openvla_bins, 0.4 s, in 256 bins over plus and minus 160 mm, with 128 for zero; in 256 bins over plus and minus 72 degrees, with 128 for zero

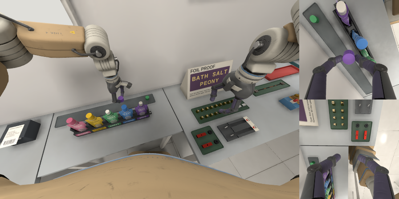R 278 19 409, 0 57 82, 26 79 -55, 41, tips 0 -29 146, 0 28 147. L -164 -8 561, 0 58 82, -21 80 -56, 25, tips 0 20 146, 0 -21 146. Base. Head 0 55. Camera 647, 0 -57 -82

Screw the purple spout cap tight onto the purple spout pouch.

129 128 128 128 128 128 82 128 128 128 128 128 128 188 125 116 127 126 125 20 128 128 128 128 128 128 128 128 128 128 128
